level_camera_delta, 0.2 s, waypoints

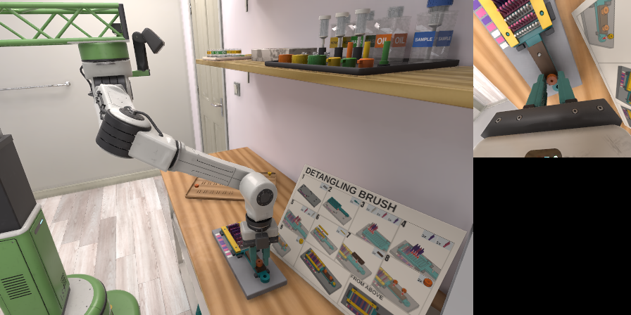R 43 562 589, 0 100 0, 99 0 14, 25. Base. Camera 620, -1 38 92, 100 4 0

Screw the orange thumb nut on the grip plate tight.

R500499500500445500500 B500500500
